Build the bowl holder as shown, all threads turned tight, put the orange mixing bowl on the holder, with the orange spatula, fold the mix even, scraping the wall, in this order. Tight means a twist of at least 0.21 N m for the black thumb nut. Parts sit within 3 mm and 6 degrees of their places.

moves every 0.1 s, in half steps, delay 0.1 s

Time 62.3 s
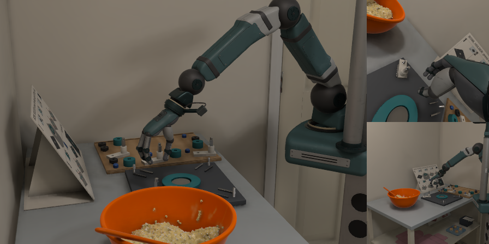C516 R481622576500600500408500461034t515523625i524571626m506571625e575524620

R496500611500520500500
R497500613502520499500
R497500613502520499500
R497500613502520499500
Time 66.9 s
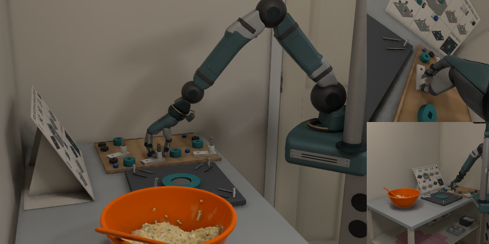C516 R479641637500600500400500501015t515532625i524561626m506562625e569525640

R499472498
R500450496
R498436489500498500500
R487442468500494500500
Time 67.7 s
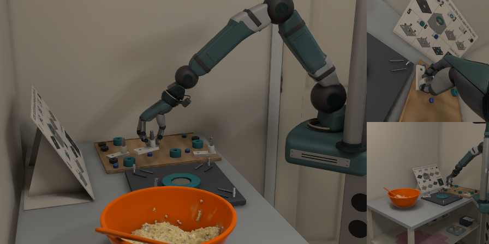C516 R473627623500600500400500491015t515532625i524561626m506562625e574521637

R480524449500492500500i499494498m500497498
R491520475498496501500t501509498m500496498
hold
hold
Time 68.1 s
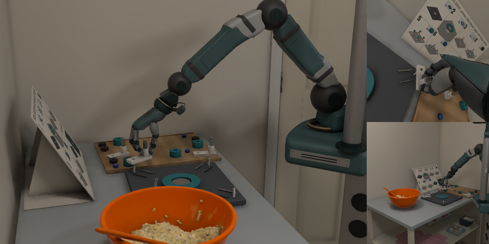C516 R469630614500600500401500486015t515532625i524561626m506562625e568526632

hold
hold
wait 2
R502506499
R504512500t502507498i499495499m500498499
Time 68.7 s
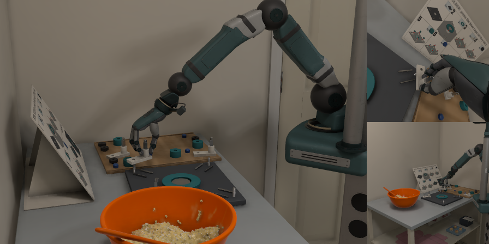C516 R469630614500600500401500486015t515532625i524561626m507562625e568526632

R503518501i499496499
R501520502
R500520500t501506498
R501518497
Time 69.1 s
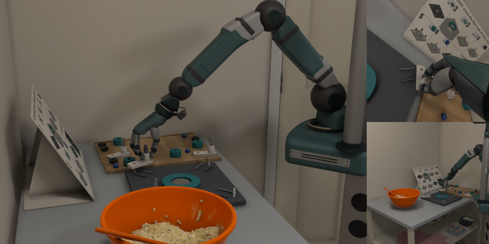C516 R470634614500600500401500486015t516532625i524562626m507562625e567527632

R507510489500498500500
R512504478500496500500t501506499
R512500471500494500500m500499500
R511500469500494500500
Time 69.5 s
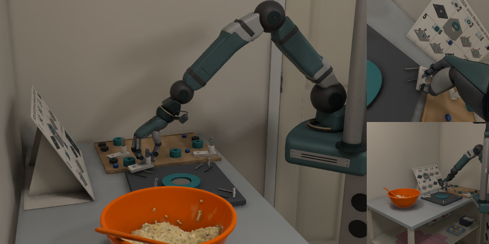C516 R471636611500600500401500484015t517531625i524561626m506562625e566527631

R506500468500494500500
R500498467500494500500t498505498i500497499
R496500467500494500500
R494500471500494500500
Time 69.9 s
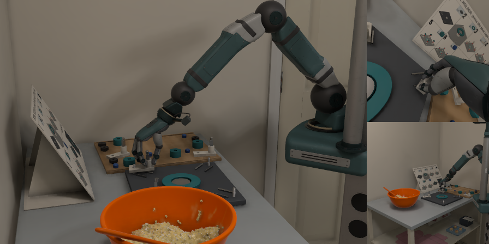C516 R472636604500600500402500479013t517533624i524558625m507564626e566528628

R491498475
R493498481498496501500
R495500489t499503500i500499500m500497499
R498500497
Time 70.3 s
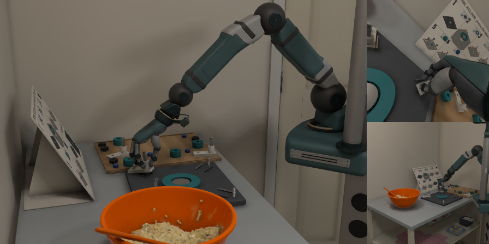C516 R471636600500600500403500477012t516534624i524558625m507563625e565529627

R500500500500500500500
hold
hold
hold
hold
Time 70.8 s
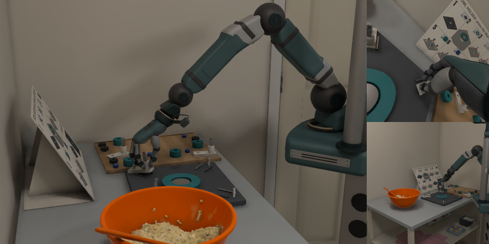C516 R471636600500600500403500477011t516534625i524557625m507562625e565529627

R501504497
R501506494
R499506491500498500500
R496504490t499504499m499497499
hold
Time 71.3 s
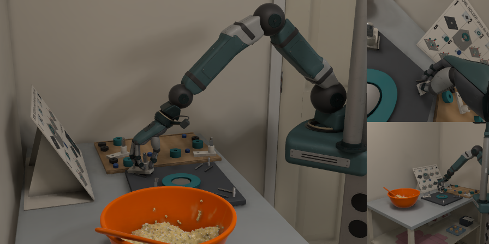C516 R471637599500600500403500476011t516534624i524557625m507562625e565529626

hold
hold
Ri500499500
hold
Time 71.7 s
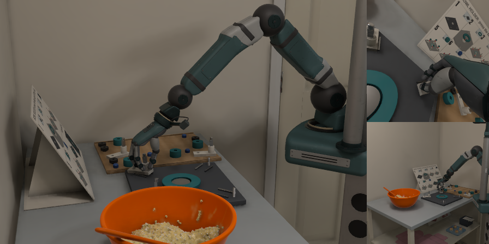C516 R470637598500600500403500476009t516535624i524556625m506561625e564530626

hold
R501498497m500497499
R501498494500498500500
R500504493
R500508496t500503499m501500500
R499508498
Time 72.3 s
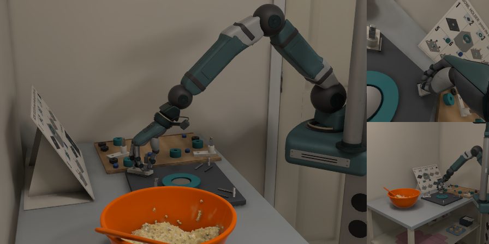C516 R470637597500600500403500475006t515537624i524556625m506559624e564530625

R500504500
R502504503
R503504505
R503504505t499499501i500501500
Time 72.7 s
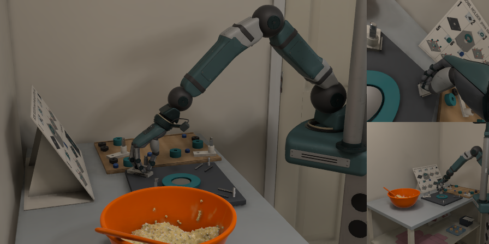C516 R470639597500600500403500475004t516539623i524556625m507560624e564530625

Rt499493501i500506500m500504500
Rt499489501i500509500m500505501
Rt499489501m500505501
hold
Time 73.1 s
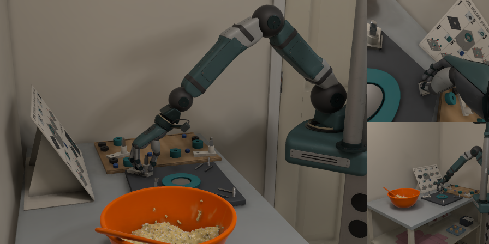C516 R471639598500600500403500475013t516534624i524561625m507563625e564530625

Rt500497500
hold
Rt500495500i500506500m500505500
Rm500506500
